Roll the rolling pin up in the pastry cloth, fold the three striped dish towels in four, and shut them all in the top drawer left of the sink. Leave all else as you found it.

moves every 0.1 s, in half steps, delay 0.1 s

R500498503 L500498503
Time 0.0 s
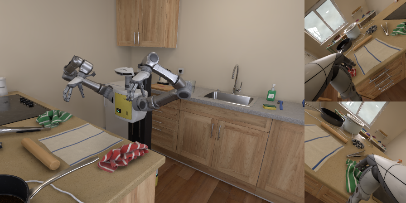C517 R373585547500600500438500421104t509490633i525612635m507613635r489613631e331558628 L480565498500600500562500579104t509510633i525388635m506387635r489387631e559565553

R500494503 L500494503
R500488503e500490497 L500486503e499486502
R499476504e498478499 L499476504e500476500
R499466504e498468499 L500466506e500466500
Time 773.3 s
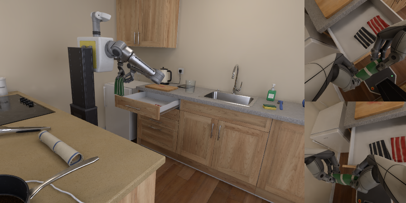C517 R430581718414550504543569558001t517541634i526557635m507559635r489552630e514556630 L413580731462572441457430443001t517458634i525440635m506441636r489446632e340537783

Rt501511496 Lt501491497
Rt501511496 Lt501490497
Rt501511496 Lt501490497
Rt501511496 Lt501490496i499508497
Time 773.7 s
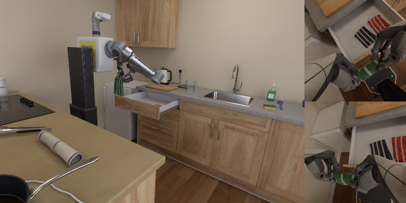C517 R429581718414550504543569558001t517541634i526557635m507559635r489552630e513556630 L413580731462572441457430442001t517458634i524440636m506441635r489446632e339537783

Rt501511497 Lt501490496
Rt501511497 Lt501490496
Rt501511496 Lt501490497
Rt501511496 Lt501490497
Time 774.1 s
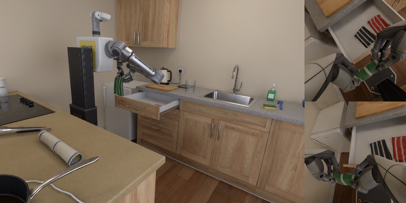C517 R429581718414550504543569558001t517541634i526557635m507559635r489552630e513556630 L412580731462572441457430442001t517458634i525441636m506441635r489446632e339537783

Rt501511496 Lt501490497
Rt501511496 Lt501490497
Rt501511496 Lt501490497
Rt501511497 Lt501490497
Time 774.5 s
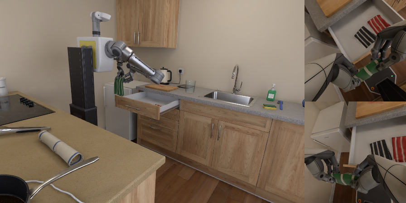C517 R429581718414550504543569558001t517541634i526557635m507559635r489552630e513556630 L412580731462572441457430443001t517458634i525441636m506441635r489446632e339537783

Rt501511497 Lt501490497
Rt501511497 Lt501490497
Rt501511496 Lt501490497
Rt501511496 Lt501490497
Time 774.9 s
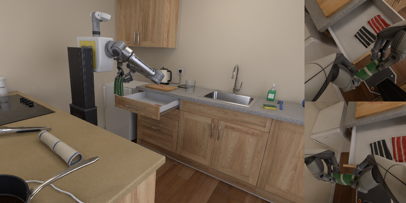C517 R429581718414550504543569558001t517541634i526557635m507559635r489552630e513556630 L412580731462572441457430443001t517458634i525441636m506441635r489446632e339537783

Rt501511496 Lt501490496
Rt501511496 Lt501490496
Rt501511496 Lt501490497
Rt501511496 Lt501490497
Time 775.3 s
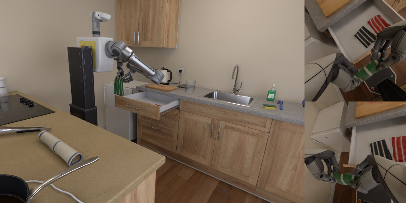C517 R429581718414550504543569558001t517541634i526557635m507559635r489552630e513556630 L412580731462572441457430443001t517458634i525441636m506441635r489446632e339537783

Rt501511497 Lt501490497
Rt501511497 Lt501490497
Rt501511497 Lt501490497
Rt501511496 Lt501490497
Rt501511496 Lt501490497
R498506499t501511496e502506501 L498506499t501490496e500508500
R498522499t501511496e502522501 L498522499t501490496e500522500
R498538499t501511496e500538500 L498538499t501490497e500538500
R498548499t501511496e498546499 L498548499t501490497e501546498
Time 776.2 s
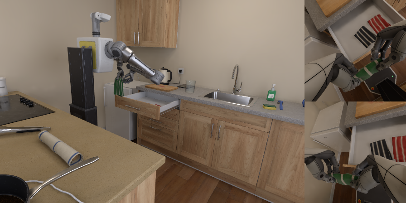C517 R429583718414550504543569558001t517541634i526557635m507559635r489552630e513558630 L412583731462572441457430443001t517458634i525441636m506441635r489446632e339539783

R498552499t501511497e497546497 L500550497t501490497e500550497
R500544497t501511497e498542499 L500544497t501490497e501544498
R500536497t501511497e502538501 L497536497t501490497e502538501
R497524497t501511496e505534507 L497526497t501490497e502532504
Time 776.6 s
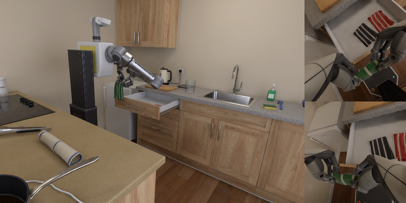C517 R429594718414550504543569558001t517541634i526557635m507559635r489552630e513568629 L413593731462572441457430443001t517458634i525441636m506441635r489446632e339549782

R498510499t501511496 L498510499t501490497e503518503
R498500499t501511496 Lt501490496
Rt501511496 Lt501490496
Rt501511496 Lt501490497
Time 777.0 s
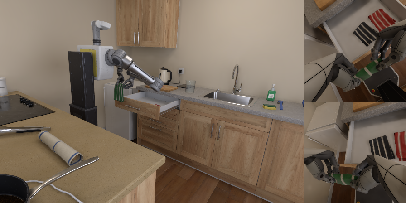C517 R429597718414550504543569558001t517541634i526557635m507559635r489552630e513573630 L412596731463572441457431442001t517458634i525441636m506441635r489446632e339553783

Rt501511496 Lt501490497
Rt501511496 Lt501490497
Rt501511497 Lt501490497
Rt501511497 Lt501490497
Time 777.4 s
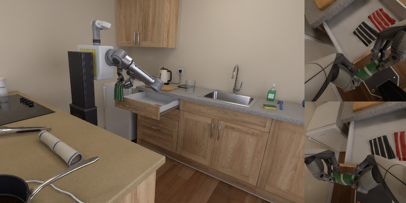C517 R429597718414550504543569558001t517541634i526557635m507559635r489552630e513573630 L412596731462572441457430442001t517458634i525441636m506441635r489446632e339554783

Rt501511497 Lt501490497
R503502505t501511496 L503502505t501490496
R513508516t501511496 L513508516t501490496
R519512524500502500500t501511496 L519512524t501490497
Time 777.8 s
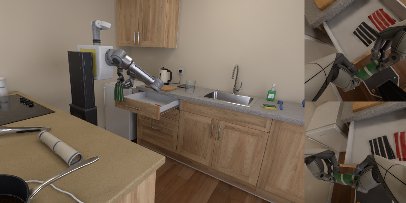C517 R430597719414550504543569558001t517541634i526557635m507559635r489552630e513573630 L413597732462572441457430443001t517458634i525441636m506441635r489446632e339554783

R520512525t501511496 L520512525t501490497
R519512524t501511496 L519512527t501490497
R517512523t501511496 L517512526501502498500t501490497
R517512523500502500500t501511497 L519514524t501490497
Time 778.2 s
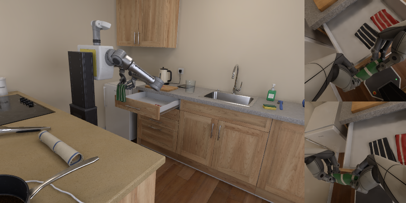C517 R434600725414550504543569558001t517541634i526557635m507559635r489552630e513572632 L418600738462571441457430443001t517458634i525441636m506441635r489446632e341554783

R519514524t501511497 L519514524t501490497
R519514524t501511497 L517516523t501490497
R519514524501502498500t501511496 L517516523t501490496
R519516521t501511496 L517516523500502500500t501490496
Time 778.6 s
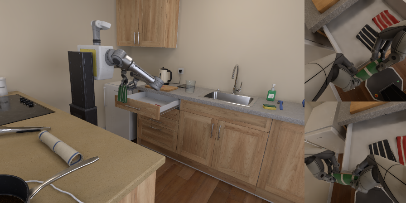C517 R439604730413550505543570557001t517541634i526557635m507559635r489552630e513572634 L422603743462572442456430443001t517458634i525441636m506441635r489446632e343554782

R519516521500502500500t501511496 L517516523t501490497
R517516523t501511496 L517516523t501490497
R517516523t501511496 L517516523t501490497
R516516522t501511496 L517518523t501490497
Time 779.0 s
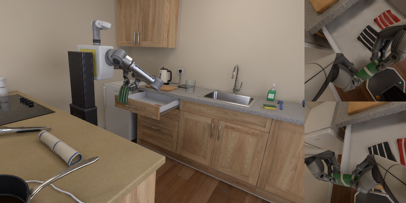C517 R443607736413550506544570557001t517541634i526557635m507559635r489552630e513572636 L426607749461571442456430444001t517458634i525441636m506441635r489446632e346555782

R516518522t501511497 L517518523t501490497
R517518523t501511497 L517518523t501490497
R519518521t501511497 L516518522t501490497
R517520520t501511496 L516518522t501490496
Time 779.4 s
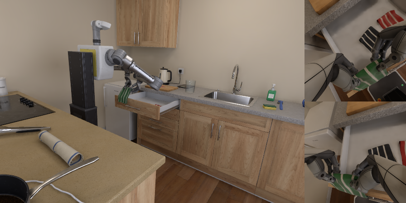C517 R447612741413550506544570557001t517541634i526557635m507559635r489552630e512572639 L430612754461571442456430444001t517458634i525441636m506441635r489446632e349556781

R516520522t501511496 L517520520t501490496
R516520522t501511496 L517522520t501490496
R516522522t501511496 L516522522t501490497
R517522520t501511496 L516520522t501490497
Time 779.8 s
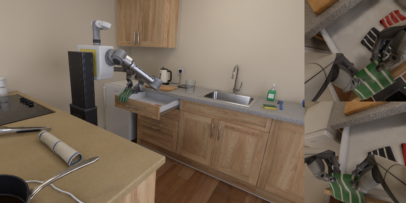C517 R451616746413550506544570557001t517541634i526557635m507559635r489552630e511573642 L434616759461571442456430444001t517458634i525441636m506441635r489447632e352557780

R516522522t501511496 L514520520t501490497
R511516515t501511497e497498516 L509516513t501490497
Rt501511497e501496508 Lt501490497
Rt501511497 L500500500t501490497
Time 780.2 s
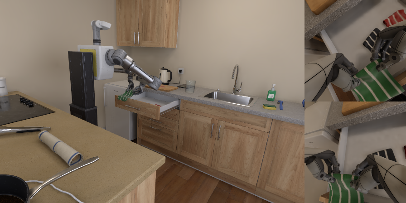C517 R454621750413550506544570557001t517541634i526557635m507559635r489552630e510573645 L437620763461571442456430444001t517458634i525441636m506441635r489447632e355559779

Rt501511496 Lt501490497
R498498499t501511496 Lt501490497
Rt501511496 Lt501490497
Rt501511496 Lt501490497
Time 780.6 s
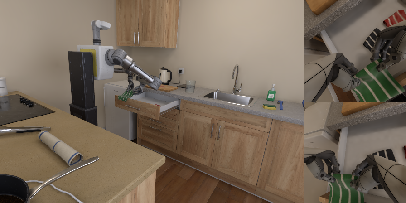C517 R454621750414550506544570557001t517541634i526557635m507559635r489552630e510573645 L437620763461572442456430444001t517458634i525441636m506441635r489447632e355559779

Rt501511496 Lt501490496
Rt501511496 Lt501490496
Rt501511497 Lt501490497
Rt501511497 Lt501490497
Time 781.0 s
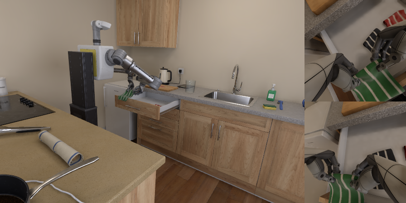C517 R454621750414550506544570557001t517541634i526557635m507559635r489552630e510573645 L437620763461572442456430444001t517458634i525441636m506441635r489447632e355559779

Rt501511497 Lt501490497
Rt501511496 Lt501490497
Rt501511496 Lt501490497
Rt501511496 Lt501490497
Rt501511496 Lt501490496
Rt501511496 Lt501490496
Rt501511496 Lt501490497
Rt501511496 Lt501490497
Rt501511497 Lt501490497
Rt501511497 Lt501490497
Rt501511497 Lt501490497
Rt501511496 Lt501490497
Rt501511496 Lt501490497
R500502500t501511496 L500500500t501490496
R505510504t501511496 L505508504t501490496
R511516509t501511496 L509516508t501490497
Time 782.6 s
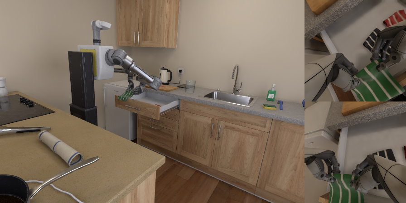C517 R454621750414550506544570557001t517541634i526557635m507559635r489552630e510573645 L437621763461572442456430444001t517458634i525441636m506441635r489447632e355559779

R514518512t501511496 L512518510t501490497
R512520510t501511497 L512518510t501490497
R511518509t501511497 L511518512t501490497
R512518510t501511497 L511518512t501490497
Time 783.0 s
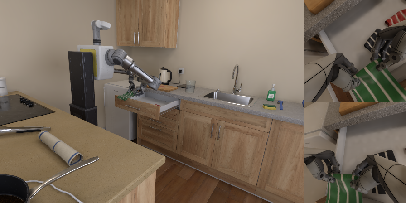C517 R457625752413550506544570557001t517541634i526557635m507559635r489552630e509573647 L440624765461571442456430444001t517458634i525441636m506441635r489447632e358560778

R512516513t501511496 L511516512t501490497
R511516512t501511496 L511516512t501490497
R511516512t501511496 L511516512t501490496
R511516512t501511496 L511516512t501490496
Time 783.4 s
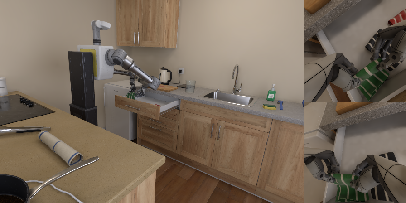C517 R459629755413550506544570557001t517541634i526557635m507559635r489552630e508574649 L443629768461571442456430444001t517458634i525441636m506441635r489446632e362561777

R511514515t501511496 L512514513t501490496
R511512515t501511496 L512514513t501490497
R511512515t501511496 L509514513t501490497
R511512515501500498500t501511497 L509514513504500498500t501490497
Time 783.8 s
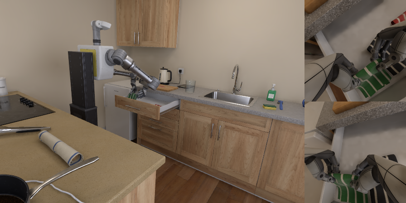C517 R462633758413550506544570557001t517541634i526557635m507559635r489552630e506575652 L446632771461571442456430444001t517458634i525441636m506441635r489447632e366562775

R511510515503500497500t501511497 L511514515t501490497
R511510515t501511497 L511514515t501490497
R511512515t501511496 L511514515501500498500t501490497
R511510515500500497500t501511496 L511514515503500497500t501490497
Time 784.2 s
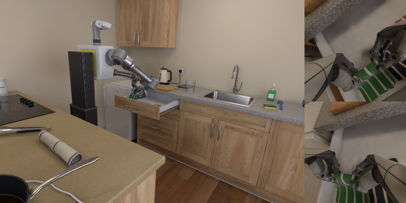C517 R465636762414550506544569558001t517541634i526557635m507559635r489552630e505575655 L448636775461572443455431443001t517458634i525441636m506441635r489447632e369562773

R513508516501500496500t501511496 L511514515t501490497
R511508515t501511496 L510514516t501490497
R511510515501500498500t501511496 L511512515503500500500t501490497
R513508516501500498500t501511496 L511512515504500498500t501490496
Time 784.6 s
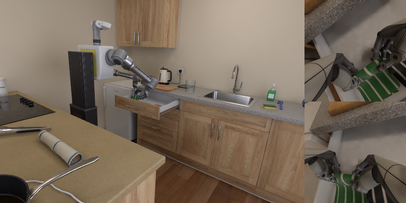C517 R468638766415552506545568558001t517541634i526557635m507559635r489552630e503575659 L451639779462573443455432443001t517458634i525441636m506441635r489447632e374563772

R513508516503500497500t501511497 L511510515t501490496
R511506515t501511497 L511510515503500497500t501490496
R513506516504500495500t501511497 L513510516505500497500t501490497
R513506516504500495500t501511496 L513512516507500495500t501490497
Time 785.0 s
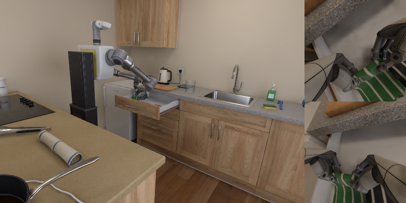C517 R471641769415553506546567559001t517541634i526557635m507559635r489552630e501574663 L454642782463574444454433442001t517458634i525441636m506441635r489447632e378563769

R511508515504500495500t501511496 L511510515t501490497
R513506516504500495500t501511496 L510510516505498497500t501490497
R513506516504500495500t501511496 L511510515505500497500t501490497
R513506516504500495500t501511496 L511510518507500495500t501490497
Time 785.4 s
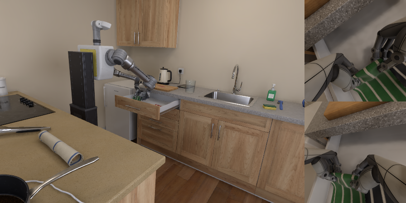C517 R474643773417555507547564561001t517541634i526558635m507559635r489552630e499574666 L457645786465577446453436439001t517458634i525441636m506441635r489447632e382563767

R513504516504500495500t501511496 L511508518t501490497
R511502515504500495500t501511496 L509506513504500495500t501490497
R506500508t501511496 L505502507t501490497
Rt501511497 Lt501490496
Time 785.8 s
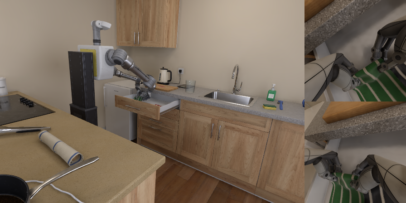C517 R477644777418557508549561563001t517541634i526558635m507559635r489552630e497574670 L460648790467579449451439438001t517458634i525441636m506441635r489447632e387563764

Rt501511497 Lt501490496
Rt501511497 Lt501490497
Rt501511496 Lt501490497
Rt501511496 Lt501490497
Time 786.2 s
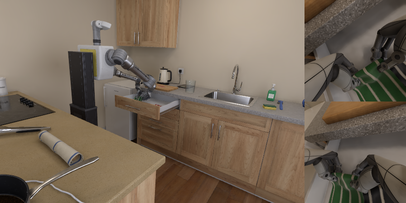C517 R477644777418557509549560563001t517542634i526558636m507559635r489552630e496573671 L461648791467580449451440437001t517458634i525441636m506441635r489447632e387563764

Rt501511496 L494498498t501490497
Rt501511496 Lt501490497
Rt501511496 Lt501490497
Rt501511496 Lt501490497
Rt501511496 Lt501490496
Rt501511496 Lt501490496
R501498498503500497500t500507498i498496499m499499499r500504501 L498494499503500500500t500494498i499504498m500501499r500497500
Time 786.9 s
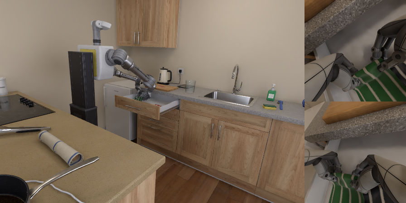C517 R477644778418557509549560563001t517541634i526558636m507559635r489552630e496574671 L460648791467580449451440437001t517458634i525441636m506441635r489447632e387563764

R505498504505500494500t499495500i499508500m500509500r500513502e498494509 L500492503505500497500t499505500i500493500m500492500r500492500
Rt497485500i500518500m500517500r500524501 L500494503505500497500t497516501i500484500m500486500r500480501
Rt497482500i500518500m500517500r500519500 L498496499503500497500t497519501i500482500m500485500r500479500
Ri500513500r500509499 Li500488500m500489500
